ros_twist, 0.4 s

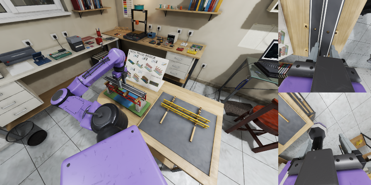R 397 -256 343, 0 0 -100, -1 -100 0, 94. L 214 571 199, 0 0 -100, -88 -47 0, 39. Head 62 47. Camera 87 71 649, 32 60 -73, 88 -47 0

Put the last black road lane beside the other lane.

right_twist: {linear: {x: 0.000, y: 0.000, z: 0.000}, angular: {x: 0.00, y: 0.00, z: 0.00}}
right_gripper: {position: 0.094}
left_twist: {linear: {x: -0.004, y: 0.006, z: -0.027}, angular: {x: 0.00, y: 0.00, z: 0.00}}
left_gripper: {position: 0.029}
head: {pan: 0.00, tilt: 0.00}
